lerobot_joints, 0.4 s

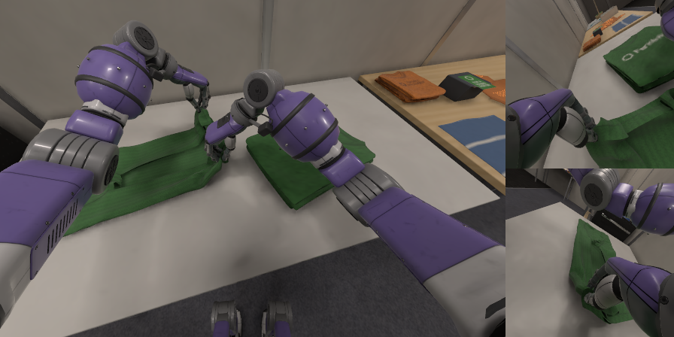R joints 79 9 -45 89 67 -87 -35, 485 81 879, 0 0 -100, -4 100 0, 1, tips 15 49 122, 20 66 124, 4 64 125, -13 62 122. L joints 92 21 -27 57 61 -83 -41, 673 171 916, 0 0 -100, -59 81 0, 0, tips 15 -35 125, 22 -50 125, 7 -50 127, -13 -47 122. Torso joints 385. Base. Head 0 54. Camera 174 0 1254, 59 0 -81, 0 -100 0
{"right_j1.pos": 79.5, "right_j2.pos": 8.9, "right_j3.pos": -45.3, "right_j4.pos": 89.4, "right_j5.pos": 66.6, "right_j6.pos": -87.4, "right_j7.pos": -34.9, "right_grip.pos": 1, "right_thumb_x.pos": 14.6, "right_thumb_y.pos": 48.7, "right_thumb_z.pos": 122.4, "right_index_x.pos": 20.3, "right_index_y.pos": 65.7, "right_index_z.pos": 124.3, "right_middle_x.pos": 3.7, "right_middle_y.pos": 64.1, "right_middle_z.pos": 124.8, "right_ring_x.pos": -12.9, "right_ring_y.pos": 61.6, "right_ring_z.pos": 121.6, "left_j1.pos": 91.7, "left_j2.pos": 21.2, "left_j3.pos": -26.9, "left_j4.pos": 57.2, "left_j5.pos": 61.0, "left_j6.pos": -83.5, "left_j7.pos": -41.1, "left_grip.pos": 0, "left_thumb_x.pos": 15.0, "left_thumb_y.pos": -35.4, "left_thumb_z.pos": 125.0, "left_index_x.pos": 21.9, "left_index_y.pos": -49.6, "left_index_z.pos": 125.5, "left_middle_x.pos": 7.3, "left_middle_y.pos": -49.9, "left_middle_z.pos": 126.8, "left_ring_x.pos": -12.8, "left_ring_y.pos": -47.4, "left_ring_z.pos": 121.9, "t1.pos": 384.7, "forward.pos": 0.0, "left.pos": 0.0, "turn_left.pos": 0.0, "pan.pos": 0.1, "tilt.pos": 54.0}

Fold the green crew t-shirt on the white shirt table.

{"right_j1.pos": 86.2, "right_j2.pos": 6.2, "right_j3.pos": -48.8, "right_j4.pos": 91.4, "right_j5.pos": 70.1, "right_j6.pos": -88.6, "right_j7.pos": -26.7, "right_grip.pos": 0, "right_thumb_x.pos": 19.4, "right_thumb_y.pos": 74.9, "right_thumb_z.pos": 107.6, "right_index_x.pos": 20.0, "right_index_y.pos": 50.3, "right_index_z.pos": 119.2, "right_middle_x.pos": 4.3, "right_middle_y.pos": 55.1, "right_middle_z.pos": 120.9, "right_ring_x.pos": -12.9, "right_ring_y.pos": 61.6, "right_ring_z.pos": 121.6, "left_j1.pos": 93.1, "left_j2.pos": 24.1, "left_j3.pos": -25.5, "left_j4.pos": 59.3, "left_j5.pos": 63.7, "left_j6.pos": -88.1, "left_j7.pos": -42.8, "left_grip.pos": 0, "left_thumb_x.pos": 19.3, "left_thumb_y.pos": -72.1, "left_thumb_z.pos": 107.5, "left_index_x.pos": 19.2, "left_index_y.pos": -29.8, "left_index_z.pos": 115.4, "left_middle_x.pos": 4.8, "left_middle_y.pos": -36.9, "left_middle_z.pos": 119.7, "left_ring_x.pos": -12.8, "left_ring_y.pos": -48.1, "left_ring_z.pos": 121.8, "t1.pos": 384.2, "forward.pos": 0.0, "left.pos": 0.0, "turn_left.pos": 0.0, "pan.pos": 0.1, "tilt.pos": 54.0}
